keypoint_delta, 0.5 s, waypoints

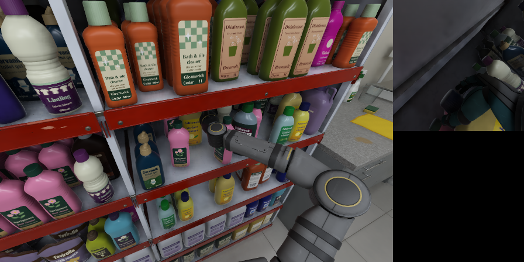R -18 301 612, -79 -8 60, 60 4 80, 57, tips 13 4 105, 20 74 106, 5 75 105. Base. Head -9 37. Camera 1572, 0 60 80, 100 0 0

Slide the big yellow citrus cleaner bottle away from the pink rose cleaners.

R496496504502503503495504496t500501500i500498500m500497500 B500500500 E500500
